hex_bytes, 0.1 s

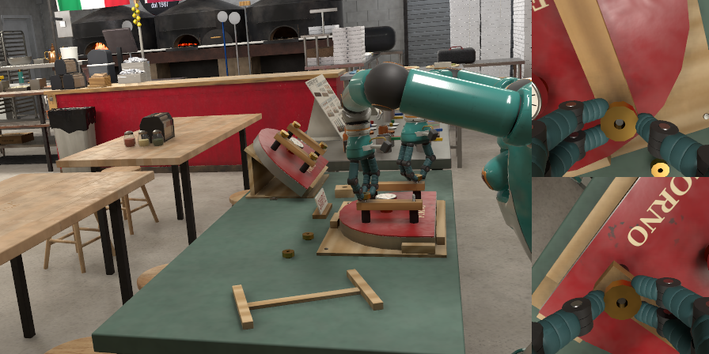R 381 410 1669, -1 100 -3, -90 -2 -44, 18, tips 0 -19 145, 12 16 146, -12 17 146. L 214 409 1522, 4 100 -3, -62 0 -79, 18, tips 0 19 145, 12 -17 146, -12 -15 146. Base. Camera 522, -2 22 97, 100 8 0

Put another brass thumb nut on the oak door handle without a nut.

80F8008017EA80DAB9F958008008008008008008008008008008008007DB7EFAAFF92800800800800800800800800800800800800
